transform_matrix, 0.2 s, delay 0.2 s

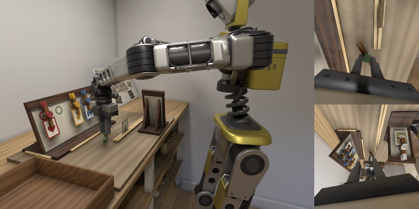R 466 -244 271, 26 56 -79, -97 12 -23, 34. L 529 47 74, 0 0 -100, -86 51 0, 23. Base. Camera 277 785 406, 5 -96 -27, -100 -6 2
right matrix: 0.035 -0.966 0.256 0.466 -0.818 0.119 0.563 -0.244 -0.575 -0.229 -0.786 0.271; gripper: 0.034
left matrix: -0.506 -0.863 0.001 0.529 -0.863 0.506 0.001 0.047 -0.001 0.000 -1.000 0.074; gripper: 0.023
base: 0.000 0.000 0.000

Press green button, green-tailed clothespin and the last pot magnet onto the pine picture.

right matrix: 0.036 -0.966 0.257 0.465 -0.818 0.120 0.563 -0.244 -0.574 -0.230 -0.786 0.273
left matrix: -0.506 -0.862 0.001 0.528 -0.862 0.506 0.001 0.046 -0.001 0.000 -1.000 0.087; gripper: 0.000
